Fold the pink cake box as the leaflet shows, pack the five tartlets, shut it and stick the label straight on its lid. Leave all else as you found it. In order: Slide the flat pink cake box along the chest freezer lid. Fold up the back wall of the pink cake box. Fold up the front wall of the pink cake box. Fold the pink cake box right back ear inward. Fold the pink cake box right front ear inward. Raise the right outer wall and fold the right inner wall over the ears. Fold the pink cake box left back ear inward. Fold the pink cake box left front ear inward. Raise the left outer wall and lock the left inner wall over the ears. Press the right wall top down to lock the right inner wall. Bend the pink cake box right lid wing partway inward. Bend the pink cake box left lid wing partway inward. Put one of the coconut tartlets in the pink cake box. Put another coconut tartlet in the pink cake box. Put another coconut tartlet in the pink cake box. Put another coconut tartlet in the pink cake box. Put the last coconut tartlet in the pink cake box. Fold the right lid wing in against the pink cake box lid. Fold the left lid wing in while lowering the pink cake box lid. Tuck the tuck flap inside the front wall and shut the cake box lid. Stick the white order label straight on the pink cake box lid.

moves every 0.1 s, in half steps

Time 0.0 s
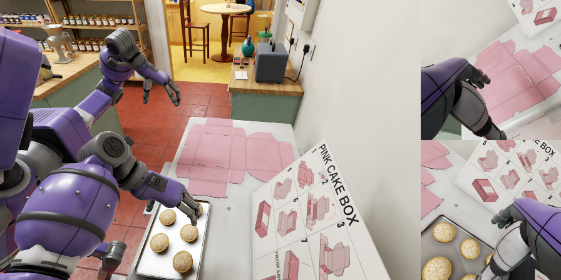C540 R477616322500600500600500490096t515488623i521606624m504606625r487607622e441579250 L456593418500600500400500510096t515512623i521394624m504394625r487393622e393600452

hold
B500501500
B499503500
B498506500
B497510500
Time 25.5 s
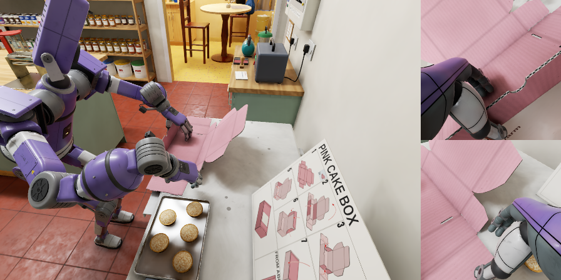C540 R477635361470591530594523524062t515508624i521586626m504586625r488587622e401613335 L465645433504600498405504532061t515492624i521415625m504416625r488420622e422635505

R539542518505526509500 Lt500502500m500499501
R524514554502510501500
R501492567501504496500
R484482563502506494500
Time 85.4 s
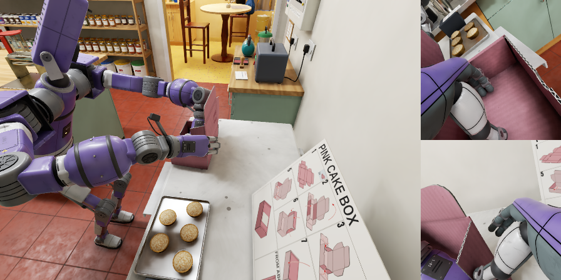C540 R495612385522558579598491480065t516505624i521586625m504586625r487586621e391591325 L486644408500600499517501598064t514494623i521415625m504414625r487414622e435604474

R490510414494500498500 L499490502499498502500t501497501
R468504417488494503500t501500500 L494452505499494502500
R426498445474476508500t499502500 L485412513499488502500
R392496480462460513500t498503500 L475400526500480503500t500501500i500499500e507466563
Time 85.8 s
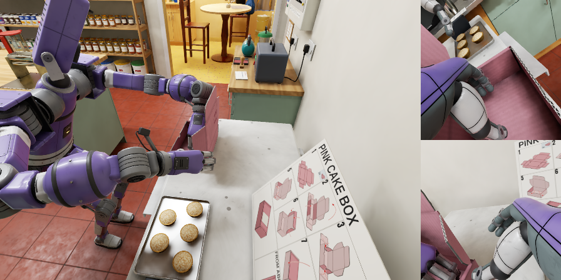C540 R491614370519563576598491483066t517505624i521586625m504586625r487586621e384594319 L485638408500600499514501599062t515491624i521415625m504414625r487414622e436602478

R392496502457454513500e463472482 L462412552501466506500e501478600
R412500516460454509500e481472493 L450436575501454508500e489490628
R439500536460450499500e506476505 L461452603498446516500
R468506558461448492500e537482518 L479470623493444522500
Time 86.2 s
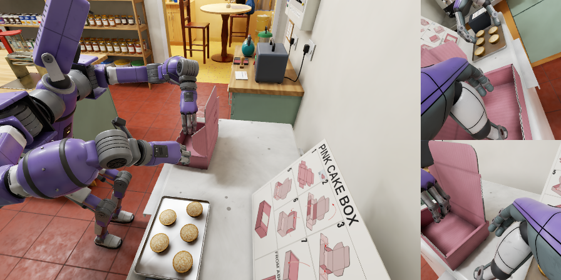C540 R468615371491585552597497522064t515507624i521586625m504586625r487586621e379589317 L476620424494600498482501598063t515492624i521414625m504414625r487414622e434599502

R487506576461444488500e552482530 L500482637489442527500
R496508583463444486500e563484539 L510492641488444529500
R509508593468444483500e571484549 L521492633482444529500
R522510603475442480500e578486563 L529494616478444528500
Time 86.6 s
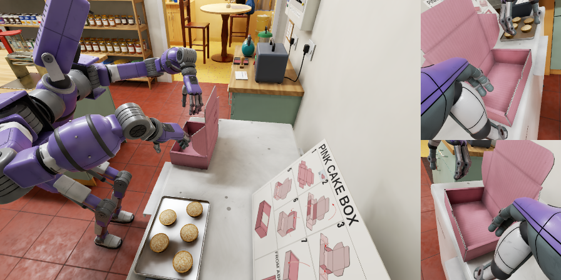C540 R466616387486596522580498559064t515507624i521586625m504586625r487586621e392585325 L476617452479596483444503582063t515492624i521414625m504414625r487414622e423600526

R535514615479440479500e587490577 L544496590474444528500
R546516621482440478500e589502594 L557498564470444525500
R556524614486444479500e585512603 L567496544466444524500
R565536599492450484500e576516611 L568498533463446522500
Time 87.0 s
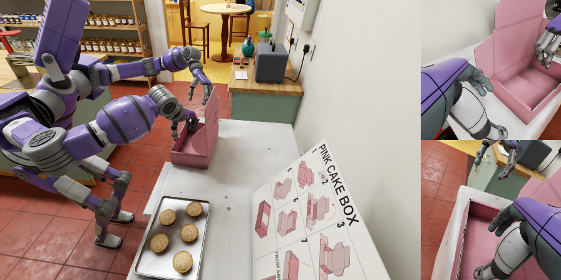C540 R476620411495600504548499588064t515507624i521586625m504586625r487586621e410585345 L487616466474584452415503552063t515492624i521414625m504414625r487414622e418603533

R568546575496460489500e563528612 L574498522463448519500
R568558563499466492500e553534614 L586502513464446517500
R551576539499478494500 L603504491469450514500
R529586515 L617504466477458507500
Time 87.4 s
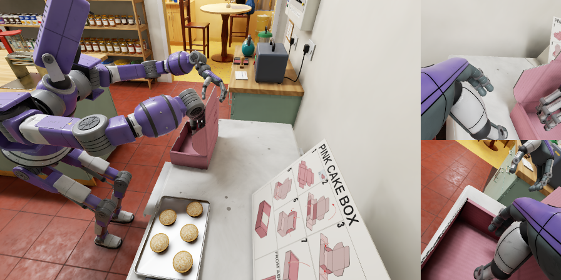C540 R489632424499600502524498597064t515507624i521586625m504586625r487586621e421592367 L506615468488565425401500516063t515492624i521414625m504414625r487414622e420606530

R512574497 L613500451483468502500
R504554495 L601502454489472501500
R501536498 L566502470493482499500
R500532500 L528500486498492499500
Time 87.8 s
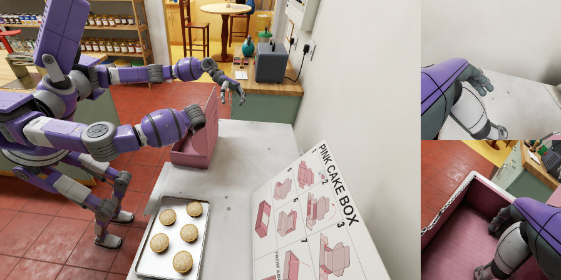C540 R490644424500600502524498597064t515507624i521586625m504586625r487586621e421599368 L526615459501557418400498497063t515492624i521414625m504414625r487414622e430605513

R498530499
hold
R500530497502498501500t500502501
hold
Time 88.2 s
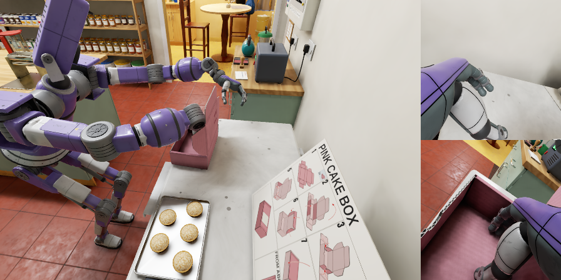C540 R490644424501600501524499597065t515506624i521586625m504586625r487586621e421599368 L527615459502557418400499496063t515492624i521414625m504414625r487414622e430605512

Rt500503501
hold
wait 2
Rt500503501m501500501 L506504499
hold
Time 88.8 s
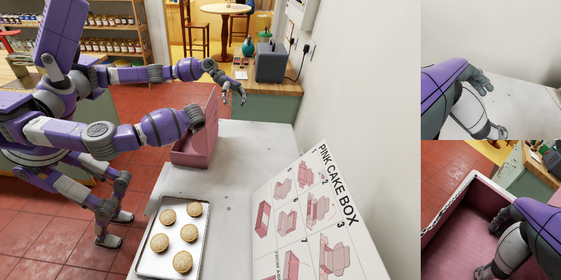C540 R490644424501600501524499597064t515507624i521586625m504586625r487586621e422599369 L527615459503558418400499496063t515492624i521414625m504414625r487414622e430605512

hold
Rt500504500 L506502499
hold
Rm500501500 L500502490500500497500
L487500462501500493500e491506518
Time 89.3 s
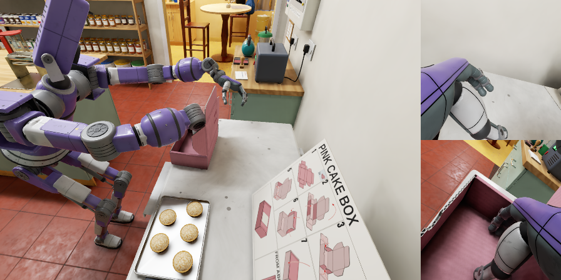C540 R490644424501600501524499597064t515506624i521586625m504586625r487586621e421599368 L527615458503558418400500496063t515492624i521414625m504414625r487414622e430605512

Rt499505500 L471498442500504490500
Rt499505501 L454496452500514490500
L446498471499524492500
L443496476499534494500
